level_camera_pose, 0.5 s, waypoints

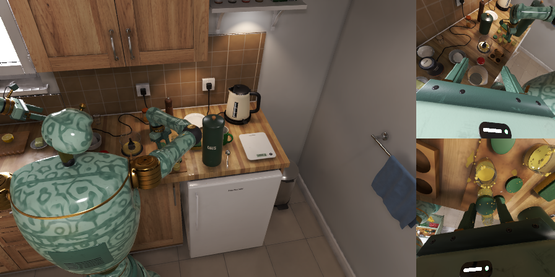R -208 1125 1170, 19 97 -16, 64 0 76, 43. L -709 809 1046, 63 62 47, 62 -5 -78, 74. Base. Camera 1215, 2 67 74, 100 -2 0
R448781542519597484564500576043 L323702511563562547562495422074 B500500500

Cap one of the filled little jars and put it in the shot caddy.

R449784541515598488564499577033 L323702511563562547562495422070
